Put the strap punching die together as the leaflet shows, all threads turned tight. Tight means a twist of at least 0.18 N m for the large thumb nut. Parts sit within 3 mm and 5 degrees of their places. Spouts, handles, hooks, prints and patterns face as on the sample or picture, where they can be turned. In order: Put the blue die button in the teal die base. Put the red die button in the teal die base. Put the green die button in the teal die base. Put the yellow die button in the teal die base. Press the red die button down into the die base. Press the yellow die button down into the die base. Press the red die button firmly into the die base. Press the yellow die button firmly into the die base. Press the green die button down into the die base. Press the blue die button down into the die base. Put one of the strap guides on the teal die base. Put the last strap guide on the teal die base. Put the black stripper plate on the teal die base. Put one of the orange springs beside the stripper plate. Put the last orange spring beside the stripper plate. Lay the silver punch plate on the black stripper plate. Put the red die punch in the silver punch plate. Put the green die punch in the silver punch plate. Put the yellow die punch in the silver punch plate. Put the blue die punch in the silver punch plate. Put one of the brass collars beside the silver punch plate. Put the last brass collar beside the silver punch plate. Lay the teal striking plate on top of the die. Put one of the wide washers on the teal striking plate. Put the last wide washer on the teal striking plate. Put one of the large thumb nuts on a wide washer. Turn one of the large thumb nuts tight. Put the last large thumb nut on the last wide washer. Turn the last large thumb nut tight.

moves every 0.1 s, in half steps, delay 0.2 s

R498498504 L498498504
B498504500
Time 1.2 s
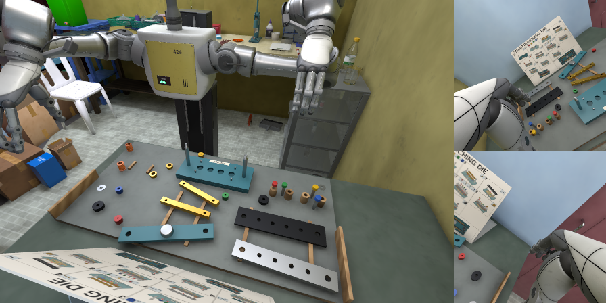C539 R394569354500600500476500403104t509490633i525612635m507613635r489613631e335544432 L549560383500600500524500597104t509510633i525388635m507387635r489387631e595567461

B493513499
L503498504 B486525498
B480536497
B475546497
B472552497
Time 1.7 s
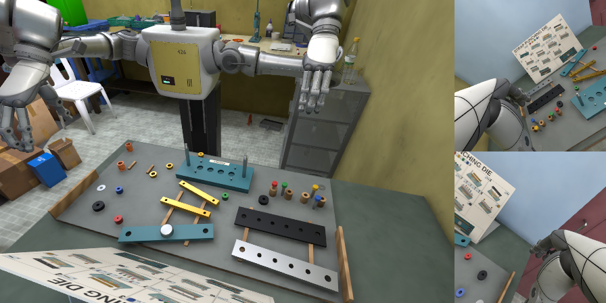C539 R400570356500600500475501403104t509490633i525612635m507613635r489613631e341543434 L555560385500600500525500597104t509510633i525388635m507387635r489387631e600568462

B471555497
B472553496
B474549496
B477543497
B482533498
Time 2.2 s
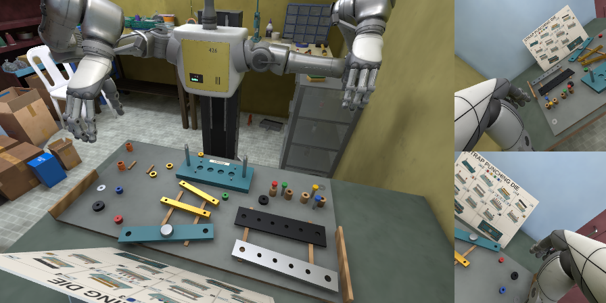C539 R431569365500600500474500403104t509490633i525612635m507613635r489613631e369543442 L586560391500600500526500597104t509510633i525388635m507387635r489387631e629568467

B488521499
B495509500
hold
hold
hold
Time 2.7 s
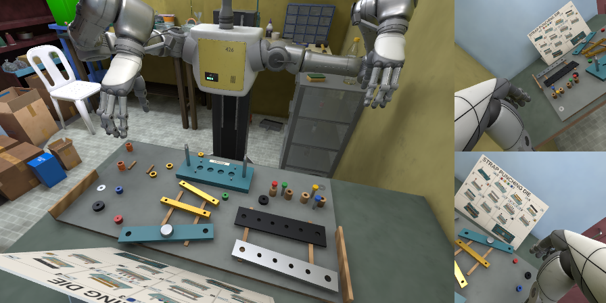C539 R443569368500600500473500404104t509490633i525612635m507613635r489613631e385544447 L599560394500600500526500596104t509510633i525388635m507387635r489387631e646567470

hold
hold
hold
hold
hold
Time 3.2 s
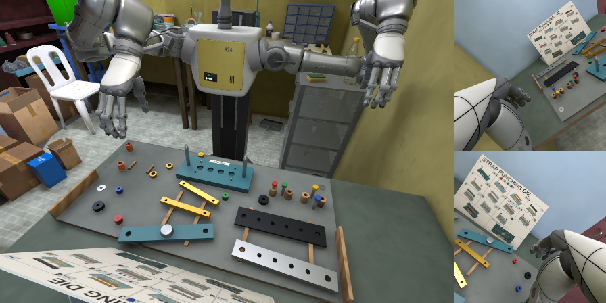C539 R443569368500600500473500404104t509490633i525612635m507613635r489613631e385543447 L598560394500600500526500596104t509510633i525388635m507387635r489387631e645568470

hold
hold
Rr500499500
Rr499479500
Ri501500500r499445485
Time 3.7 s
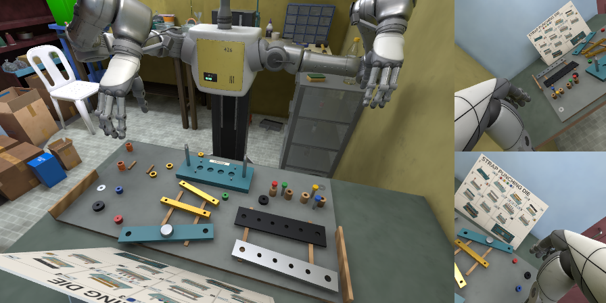C539 R443569368500600500473500404104t509490633i525612635m507613635r489613631e385544447 L598560394500600500526500596104t509510633i525388635m507387635r489387631e645567470

Rr500436458
Rr501454444
Rr502483456
hold
Rr501500493
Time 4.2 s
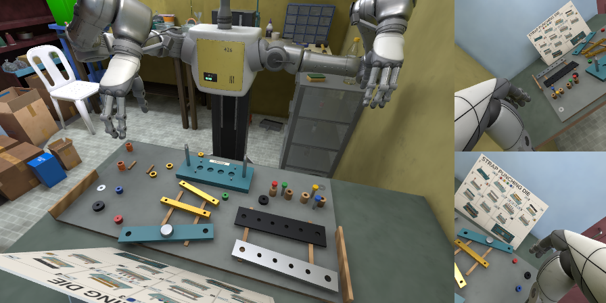C539 R443569368500600500473500404104t509490633i526612635m507613635r488543584e385544447 L598560394500600500526500596104t509510633i525388635m507387635r489387631e645567470

R498500504t501504501i500498501m500498500
R495508502500498500500t501507501i500494501m500495500
R490514498t502510500i500491500m500492500
R488518497500496500500t502510500i500492499m500490500
R486520496t502510500m500489500
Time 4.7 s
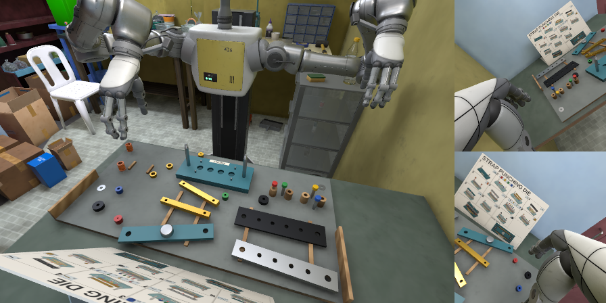C539 R442571368500600501474500403097t510495634i526606637m506609635r490543571e385544447 L598560394500600500526500596104t509510633i525388635m507387635r489387631e645567470

R484528497498494499500t502510500i500495499m500489500
R479538493498494499500t502511500i500493500m500489500
R477542492500492500500t502511500i500490500m500489500
R477542492500492500500t502510500i500489500m500489500
R477542492500492500500t502510500i500489500m500489500
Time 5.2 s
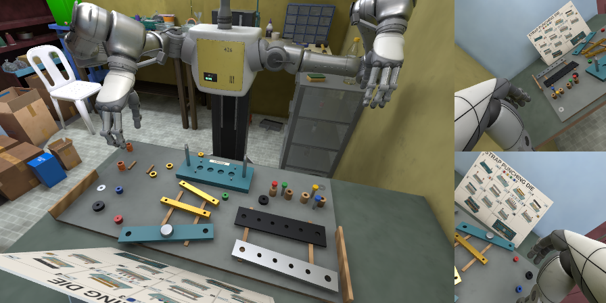C539 R438579366500600500479500402067t512511634i526596635m506593635r490543571e382549449 L598560394500600500526500596104t509510633i525388635m507387635r489387631e645567470

R477544492498492499500t501509500i500489500m500489500
R477544492498492499500t501508500i500489500m500489500
R475544493500492500500t501507500i500489500m500495500
R476542491500494500500t500502500i500495500m500496500
R477544492498494499500t500502500i500496500
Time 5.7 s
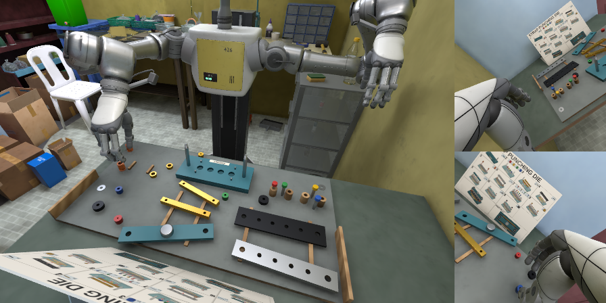C539 R433591363500600500486500401036t514525634i526578635m506575635r490543571e378556451 L598560394500600500526500596104t509510633i525388635m507387635r489387631e645567470

R477542492498492499500t500503499m500497499
R477542493500492500500t501516496i499492498m500491497r500501498
R477542492500492500500t500501500i500499500m500499500r500501500e498536504
R479542493498492499500t500507499i500496499m500497499r500500499
R479540493498494499500t499492502i501503501m500505502r500500501
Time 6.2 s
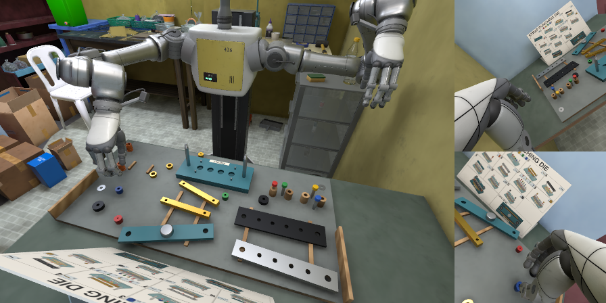C539 R427603360500600500493500400018t516535632i525570634m506569634r490544570e375563453 L598560394500600500526500596104t509510633i525388635m507387635r489387631e645568470

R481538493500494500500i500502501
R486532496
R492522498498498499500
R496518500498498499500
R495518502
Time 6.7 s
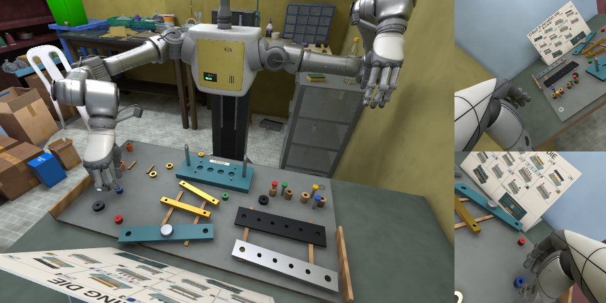C539 R423613357500600500499500400028t515529634i525572636m506573636r490544571e374570455 L598560394500600500526500596104t509510633i525388635m507387635r489387631e645568470

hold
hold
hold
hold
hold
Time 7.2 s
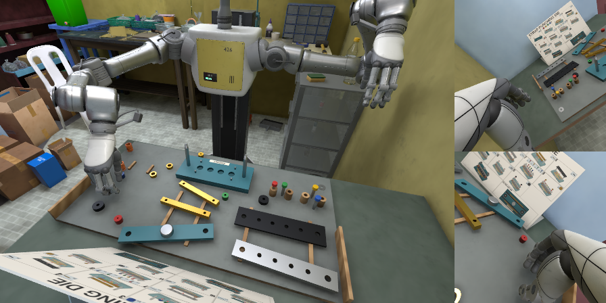C539 R422616357500600500499500400028t515529634i525572636m506573636r490544571e374572455 L598560394500600500526500596104t509510633i525388635m507387635r489387631e645568470

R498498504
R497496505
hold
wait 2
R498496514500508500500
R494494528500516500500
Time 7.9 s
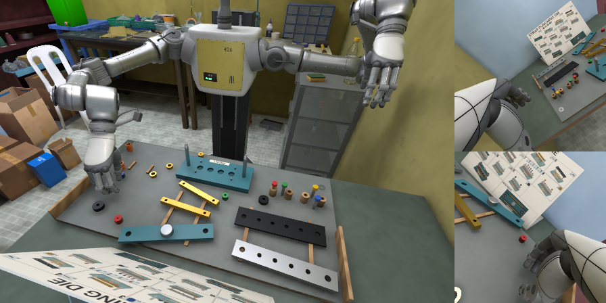C539 R422616357500600500499500400028t515529634i525572636m506573636r490544571e374572456 L598560394500600500526500596104t509510633i525388635m507387635r489387631e645567470

R489490543500526500500
R486490553500532500500
R485488555500534500500
R486492549502530501500
R491504533502520501500
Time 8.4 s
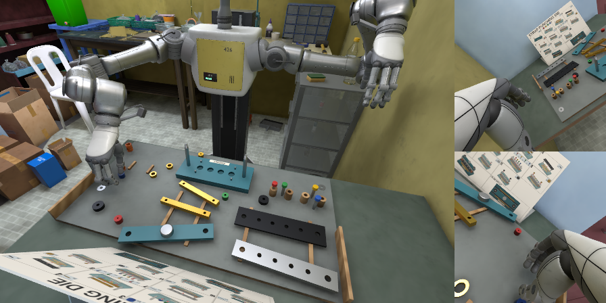C539 R420614365500600499482499402028t515529634i525572636m506573636r490544571e370570459 L598560394500600500526500596104t509510633i525388635m507387635r489387631e645567470

R495516520502512501500
R498514510
hold
hold
hold
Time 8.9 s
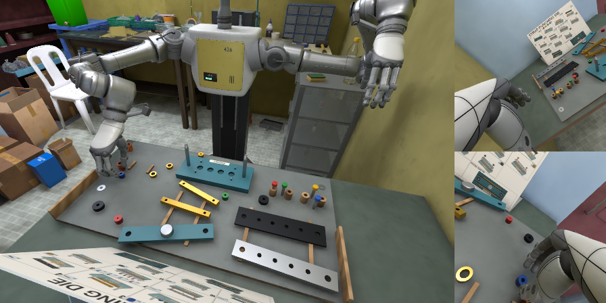C539 R418616373500600500466500406028t515529634i525572636m506573636r490544571e367569462 L598560394500600500526500596104t509510633i525388635m507387635r489387631e645567470

R498508504
R498516504
R499520502
R499516502
R498508504
R498502504
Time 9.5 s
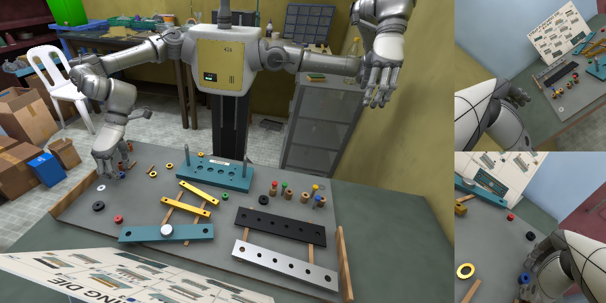C539 R418619373500600500466500406028t515529634i525572636m506573636r490544571e367571462 L598560394500600500526500596104t509510633i525388635m507387635r489387631e645567470

hold
hold
R497498501t500501501i500497500m500498500
Rt501504501i500494500m500495500
Rt501505500i500494500m500495500
Rt501506500i500494500m500494500
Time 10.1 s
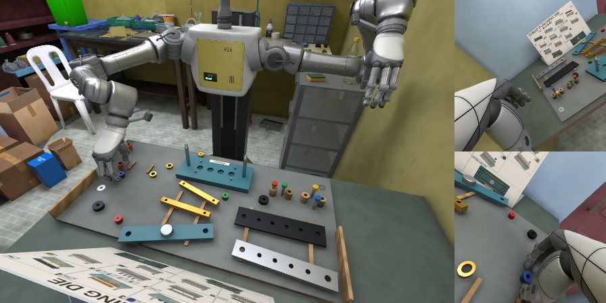C539 R418620373500600500466500406028t515529634i525572636m506573636r490544571e367571462 L598560394500600500526500596104t509510633i525388635m507387635r489387631e645567470

Rt501506500i500494500m500494500
Rt501505500i500494500m500494500
Rt500500499i500499499m500494499
Rt501505498i499496498m500498498
Rt501512497i499494498m500497498r500500498
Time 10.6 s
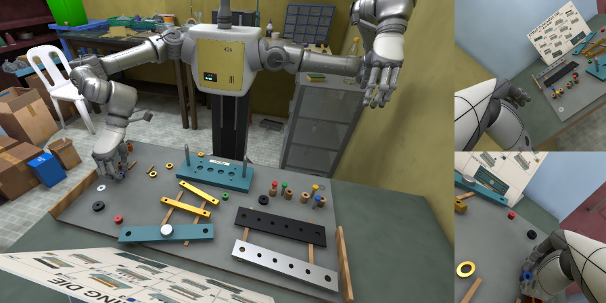C539 R418620373500600500466500406014t516534635i526564636m506564636r490544571e367571462 L598560394500600500526500596104t509510633i525388635m507387635r489387631e645567470

Rt502517496i499493498m500496498r500500497
Rt501513497i499494499m500496499
R499494502t501511497i499493498m500495498r500500497
R501492503t501511496r500500497
R514486504500494500500t501511496i498492497m500494497r500500497
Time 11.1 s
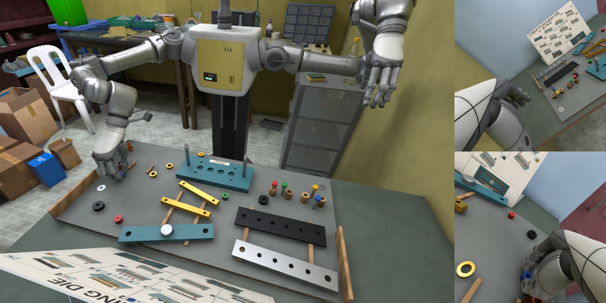C539 R418620373500600500466500406012t516536635i526563636m507564636r490544569e367571462 L598560394500600500526500596104t509510633i525388635m507387635r489387631e645567470

R528478506500488500500t501512496r500500497
R549466508501478498500t501512496r500501497e510496487
R564458510501470498500t501513497r500501497e515492483
R575452510498466499500t501513497r500501497e519486478
R581448511498464499500t501513496e523486475
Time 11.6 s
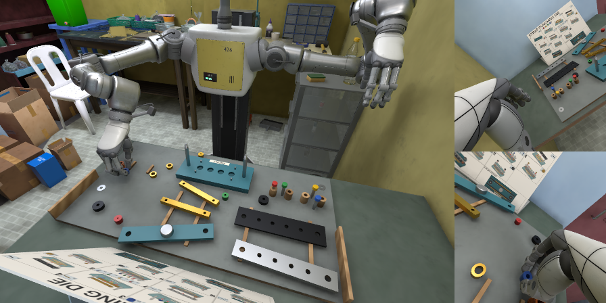C539 R424616374500600500474500403012t516536634i526563636m507563635r490544564e368570460 L598560394500600500526500596104t509510633i525388635m507387635r489387631e645568470

R583448512500464500500t501514496r499501498
R582446509500464500500t501515495i498492497m500494497
R582446509501464498500t501515495r499502499
R581446511501462498500t501515495
R581446511500462500500t501515495
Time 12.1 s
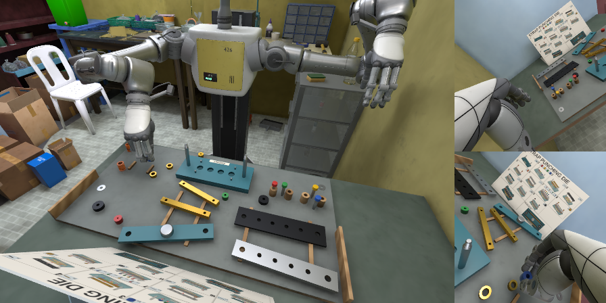C539 R445603376499600500507500400011t516536634i526563636m507564635r489546560e375565454 L598560394500600500526500596104t509510633i525388635m507387635r489387631e645567470

R583448512500464500500t501514495
R581450511501464498500t501514495
R576460511499466497500t501514495
R566488511498470499500t501515496
R551520508500476500500t501515496
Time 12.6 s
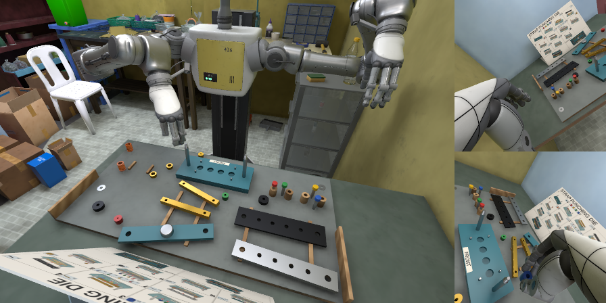C539 R466590378499600500537501407011t516536634i526563636m507564635r488547560e386559445 L598560394500600500526500596104t509510633i525388635m507387635r489387631e645567470

R532558506501484498500t501515496e520550490
R515584505t501515495
R505592504t501515495
R498584504t501515495
R498568504t501514495
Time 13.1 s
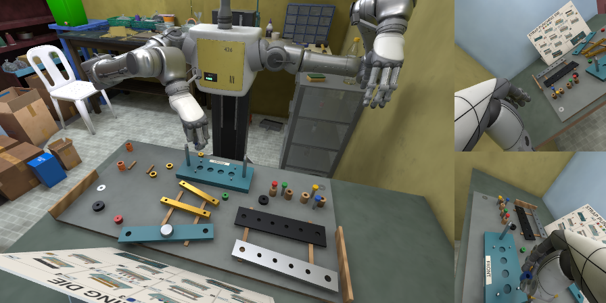C539 R480598380499600500557501418011t516536634i526563636m507564635r488547560e392566442 L598560394500600500526500596104t509510633i525388635m507387635r489387631e645567470

R499550502t501514495
R499526502t501514496
Rt501514496
Rt501514496
Rt501515495
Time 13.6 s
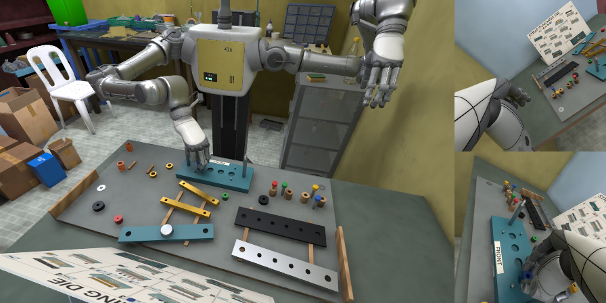C539 R480614380500600500557500418011t516536634i526563636m507564635r488547560e391575443 L598560394500600500526500596104t509510633i525388635m507387635r489387631e645567470

R499498502500498500500t501515495
R499500502t501515496
R497504501t501514496
R496504503t501514496
R498502504t501515495
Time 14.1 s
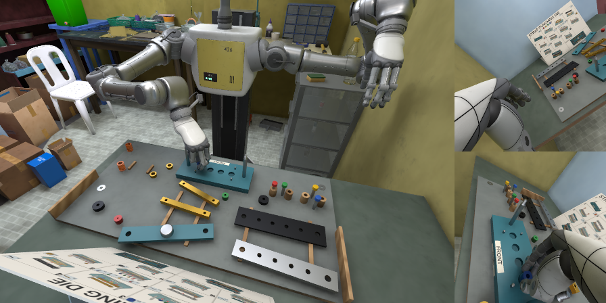C539 R480615380500600500557500418011t516536634i526563636m507564635r488547560e391576443 L598560394500600500526500596104t509510633i525388635m507387635r489387631e645567470

R499502502t501515495
R499502502t501515495
R499502502t501514496
R498502504t501514496
Rt501514496
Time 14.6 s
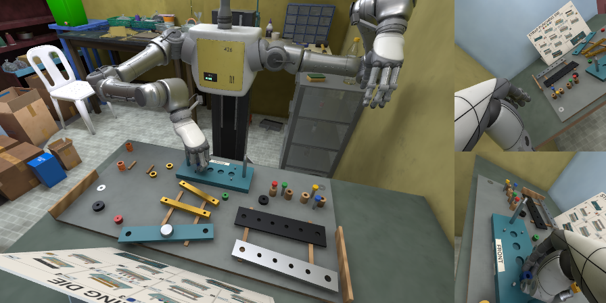C539 R480616380500600500557500418011t516536634i526563636m507564635r488547560e391576444 L598560394500600500526500596104t509510633i525388635m507387635r489387631e645567470

R497504501t501515495
Rt501515495
Rt501515495
Rt501515496
Rt501515496
Rt501518494i498490496m499493497r500499501
R499504502t503527489i497485494m499488495
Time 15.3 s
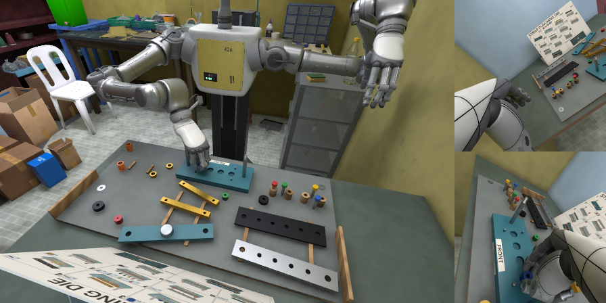C539 R480616380500600500557500418011t516536634i526563636m507564635r488547560e391577444 L598560394500600500526500596104t509510633i525388635m507387635r489387631e645567470

R499506502t503531487i497484494m499487494
R499508502t503530487i497484494
R499512502t503530487r500500499
R499516502t503530487
R497518501t503529488m500486494
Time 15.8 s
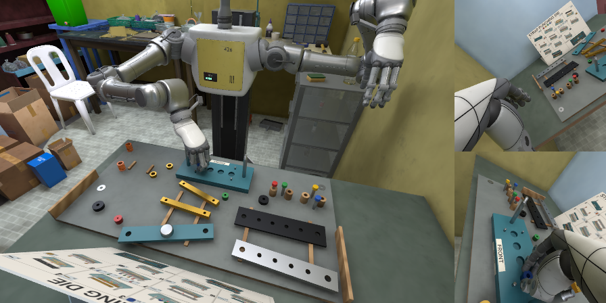C539 R480616380500600500557500418010t516537634i526563636m506563635r488546561e391577444 L598560394500600500526500596104t509510633i525388635m507387635r489387631e645567470

R496518503t503529488
Rt503530487
R496512503t503530487m499486493
R496506503t503530487
R496502503t503530487
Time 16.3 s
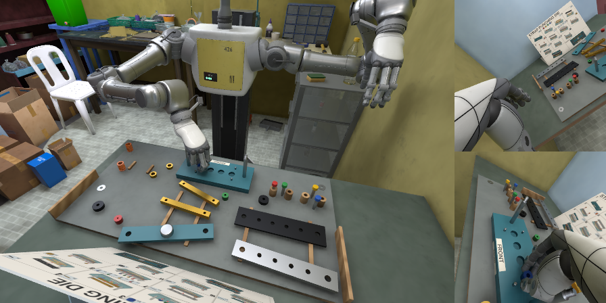C539 R480617380500600500557499418010t516538634i526563636m507564635r488546560e391577444 L598560394500600500526500596104t509510633i525388635m507387635r489387631e645567470

R496498503t503530487
Rt503530487
Rt503529487
Rt503529487i496483493
Rt503529487
Rt502522491i497487495m500489495
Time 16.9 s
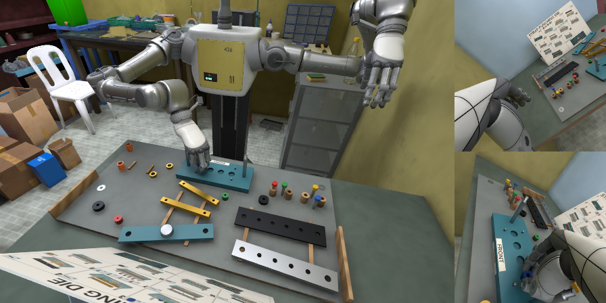C539 R480617380500600500557500418010t516538634i526563636m506564635r488546560e391577444 L598560394500600500526500596104t509510633i525388635m507387635r489387631e645567470

R499498502t501508498i499496499m500496499
Rt500499500i501500500m500501500
Ri500501500
Ri500501500m500501500
Rt500500499m500501500
Rt500498500i500503500m500503500
Rt499494500i500508500m500507500r500499503
Rt499492500i500510499m501509499r500499506
Rt499495500i499509499m501505500
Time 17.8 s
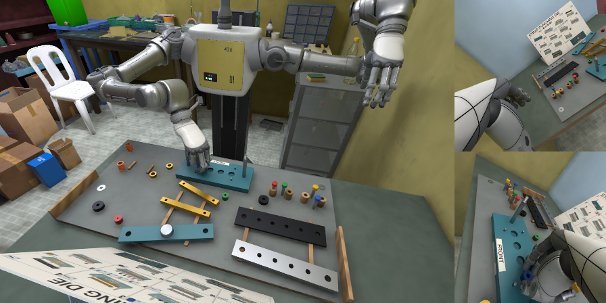C539 R480617380500600500557500418016t516534634i526566636m506567635r488546560e391577444 L598560394500600500526500596104t509510633i525388635m507387635r489387631e645567470

Ri499504499m501501500r501499506
Ri499499500r501499505
Rr501499505
Rr500499503
Ri500499500
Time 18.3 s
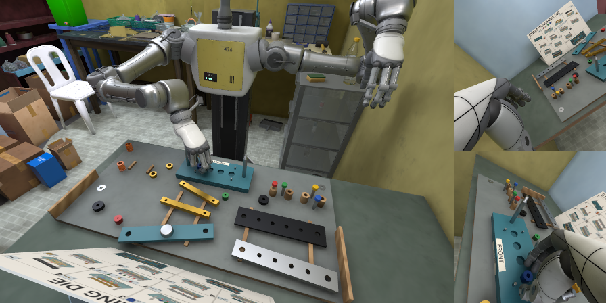C539 R480617380500600500557500418029t515528634i525574635m507573635r489544569e391577444 L598560394500600500526500596104t509510633i525388635m507387635r489387631e645567470

R498492504i500499500
R498482504
R499462502e504490495
R499444502
R499418502
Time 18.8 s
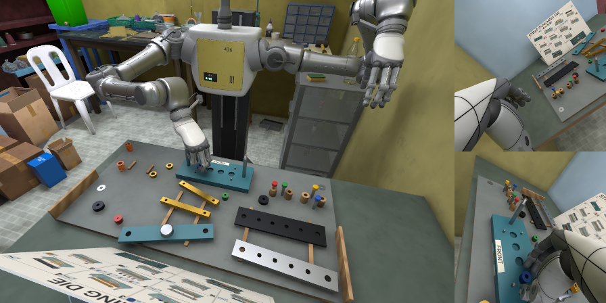C539 R480614380500600500557500418028t515528634i525573635m507573635r489543571e391576444 L598560394500600500526500596104t509510633i525388635m507387635r489387631e645567470

R497396501500502500500
R488396492500506500500
R475410482500510500500
R457450465500518500500
R442492449500526500500
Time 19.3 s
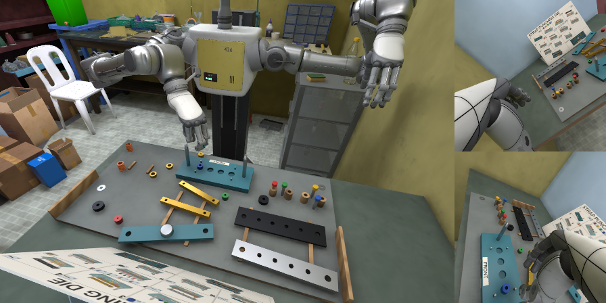C539 R479591378500600500555500416028t515528634i525572635m507573635r489543571e392564442 L598560394500600500526500596104t509510633i525388635m507387635r489387631e645567470

R430524437500530500500
R426540432498532499500
R424546431497534501500e503522499
R424546431497536501500
R426546432497536501500
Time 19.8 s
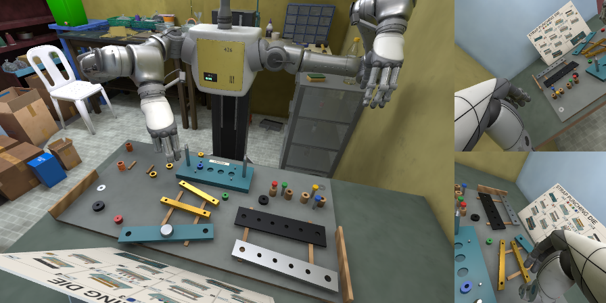C539 R462593362500600501532501405028t515528634i525572635m507573635r489543571e390560442 L598560394500600500526500596104t509510633i525388635m507387635r489387631e645567470

R426548432497534501500
R425548430497534501500
R424548431497534501500
R432542437497532501500
R439538445497528501500
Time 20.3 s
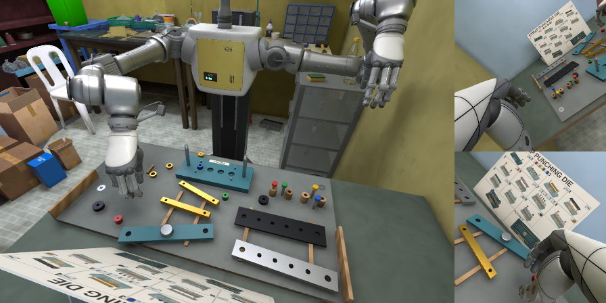C539 R443606343501600501501501400028t515528634i525572635m507573635r489543571e393564441 L598560394500600500526500596104t509510633i525388635m507387635r489387631e646567471

R460536464497518501500
R477534483499510502500
R491520496
R497506501
R501498503497500501500
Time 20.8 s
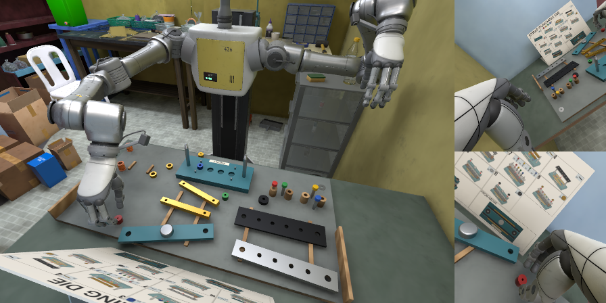C539 R431616332501600501483501402028t515528634i525572635m507573635r489543571e401566437 L598560394500600500526500596104t509510633i525388635m507387635r489387631e645567471

hold
hold
R499508502
R499516502
R498518504
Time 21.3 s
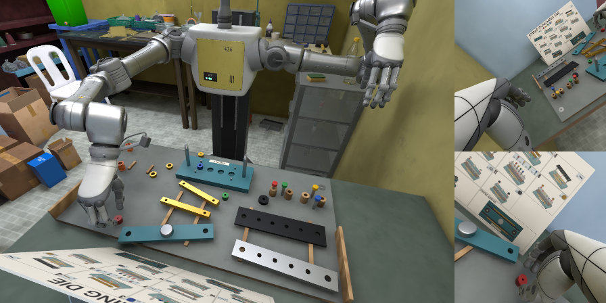C539 R431616332500600500482500402028t515528634i525572635m507573635r489543571e401567437 L598560394500600500526500596104t509510633i525388635m507387635r489387631e645567471

R500514504
R500508504
hold
hold
hold
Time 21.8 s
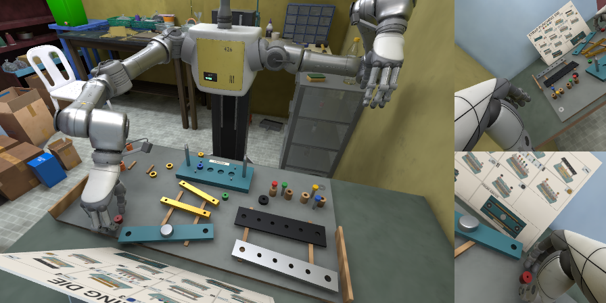C539 R431620332500600500482500402028t515528634i525572635m507573635r489543571e401569438 L598560394500600500526500596104t509510633i525388635m507387635r489387631e646567471

Rt500502500i500498500m500497500
Rt501504500i500496500m500495500
hold
Rt501503500i500496500m500495500
Rt500503500i500496500m500495500
Ri500496500m500495500
Rt500503500i500496500m500495500
Rt500499500i500496500m499500500
